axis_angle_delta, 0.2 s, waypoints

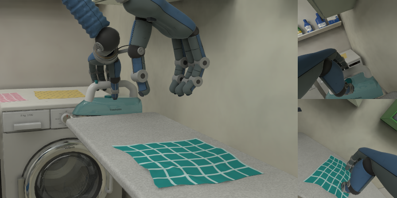R 718 -218 1079, 0 0 -100, 100 0 0, 58, tips 27 32 198, 36 116 200, 7 116 200, -22 118 194. L 815 412 976, 23 33 -92, -1 -94 -34, 57, tips 26 -28 198, 37 -111 200, 7 -111 199, -22 -112 193. Camera 348 -928 1189, 42 89 -18, 90 -43 3

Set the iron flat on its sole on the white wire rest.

right position: -0.1 0.0 0.1; rotation: 0.11 -0.99 0.11 0.1; gripper: 5.0; thumb: 0.0 0.4 0.0; index: 0.0 -0.5 0.0; middle: 0.0 -0.4 0.0; ring: 0.0 -0.5 0.0
left position: -0.9 -2.0 3.3; rotation: -0.03 0.37 -0.93 0.8; gripper: 5.5; thumb: 0.0 -0.6 0.0; index: 0.0 -0.4 0.0; middle: 0.0 -0.3 0.0; ring: 0.0 -0.4 0.0
